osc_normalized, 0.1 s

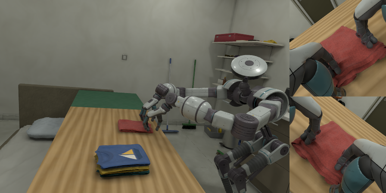R 869 -88 39, -7 5 -100, 98 20 -6, 41, tips 21 27 153, 30 89 155, 6 88 155. L 875 65 36, -5 -5 -100, -97 22 4, 40, tips 21 -28 154, 30 -88 155, 5 -88 155. Base. Camera 1239 1314 551, -22 -95 -22, -97 19 11

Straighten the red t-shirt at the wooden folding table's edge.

[-0.001, 0.001, -0.014, 0.000, 0.000, 0.000, 0.31, 0.000, 0.000, 0.000, 0.000, 0.000, 0.000, 0.000, 0.000, 0.000, -0.005, -0.003, -0.009, -0.004, 0.015, 0.000, 0.33, 0.000, 0.000, 0.000, 0.000, 0.000, 0.000, 0.000, 0.000, 0.000, 0.000, 0.000, 0.000]
